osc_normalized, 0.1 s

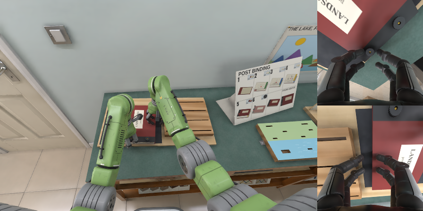R 563 -3 51, 0 5 -100, 2 100 5, 28, tips 18 -22 147, 18 22 147, -18 22 147, -18 -22 146. L 448 139 53, -4 5 -100, -79 -62 0, 28, tips 19 22 147, 18 -22 146, -18 -22 147, -18 22 147. Base. Camera 109 -1 730, 63 -2 -77, -2 -100 0

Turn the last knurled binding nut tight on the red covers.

[0.000, 0.000, 0.000, 0.000, 0.000, 0.000, 0.56, 0.000, 0.000, 0.000, 0.000, 0.000, 0.000, 0.000, 0.000, 0.000, 0.000, 0.000, 0.000, 0.000, 0.000, 0.000, 0.000, 0.000, 0.000, 0.56, 0.000, 0.000, 0.000, 0.000, 0.000, 0.000, 0.000, 0.000, 0.000, 0.000, 0.000, 0.000, 0.000, 0.000, 0.000]
